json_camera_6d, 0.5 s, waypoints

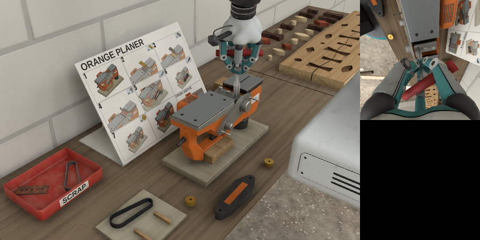R 153 -137 1033, 3 76 65, 22 -64 74, 5, tips 0 -7 146, 10 -2 147, 8 10 148, -5 11 147, -8 -1 148. Base. Camera 698, 0 -84 -54
{"arm": {"position": [0.153, -0.137, 1.033], "rotation": [-0.975, -0.124, 0.184, 0.220, -0.640, 0.736], "gripper": 0.005, "thumb": [0.000, -0.007, 0.146], "index": [0.010, -0.002, 0.147], "middle": [0.008, 0.010, 0.148], "ring": [-0.005, 0.011, 0.147], "little": [-0.008, -0.001, 0.148]}, "base": [0.000, 0.000, 0.000]}

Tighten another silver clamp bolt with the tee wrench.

{"arm": {"position": [0.153, -0.137, 1.033], "rotation": [-0.956, -0.158, 0.246, 0.290, -0.617, 0.732], "gripper": 0.020, "thumb": [0.000, 0.013, 0.132], "index": [-0.012, 0.015, 0.127], "middle": [-0.018, -0.012, 0.124], "ring": [0.008, -0.018, 0.123], "little": [0.028, 0.003, 0.118]}, "base": [0.000, 0.000, 0.000]}
